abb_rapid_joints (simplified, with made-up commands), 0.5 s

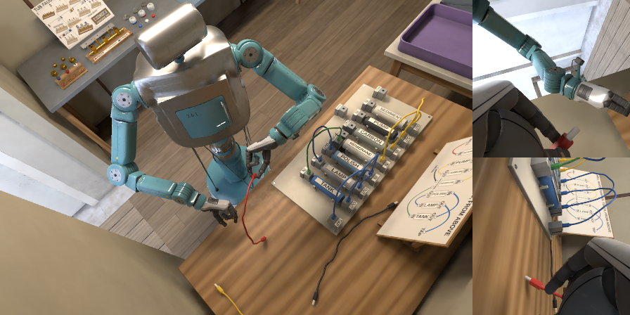R joints 45 34 -65 100 38 -30 -30, 520 -44 85, 63 10 -77, 9 98 20, 18, tips 15 24 124, 15 70 125, 7 43 74. L joints 39 39 -18 121 90 -71 -93, 463 115 309, 72 -45 -53, 53 85 0, 2, tips 16 -35 124, 15 -60 126, 7 -45 62. Torso joints 359. Base. Camera 859 110 1147, -50 -4 -87, 27 94 -20
T_ROB_R: MoveAbsJ [44.9,34.4,-65.1,100.5,37.8,-30.2,-30.1], v10, fine, tool0;
T_ROB_R: g_MoveTo 17.5;
T_ROB_R: Set_thumb [15.1,24.1,124.4];
T_ROB_R: Set_index [15.3,70.1,125.2];
T_ROB_R: Set_middle [6.6,43.1,73.9];
T_ROB_L: MoveAbsJ [39.3,38.6,-18.2,120.6,89.7,-71.2,-92.8], v10, fine, tool0;
T_ROB_L: g_MoveTo 2.4;
T_ROB_L: Set_thumb [15.7,-34.8,123.8];
T_ROB_L: Set_index [15.4,-59.6,126.2];
T_ROB_L: Set_middle [6.5,-44.9,62.4];
Set_torso [359.4];
Set_base [0.0,0.0,0.0];

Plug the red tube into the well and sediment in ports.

T_ROB_R: MoveAbsJ [42.7,20.5,-59.7,91.4,26.2,-35.0,-22.5], v150, fine, tool0;
T_ROB_R: g_MoveTo 17.4;
T_ROB_R: Set_thumb [15.2,23.8,124.5];
T_ROB_R: Set_index [15.2,70.0,125.2];
T_ROB_R: Set_middle [6.5,43.5,73.8];
T_ROB_L: g_MoveTo 0.0;
T_ROB_L: Set_thumb [16.9,-51.9,117.3];
T_ROB_L: Set_index [18.2,-41.7,119.8];
T_ROB_L: Set_middle [6.5,-44.9,62.3];
Set_base [0.0,-0.2,0.0];
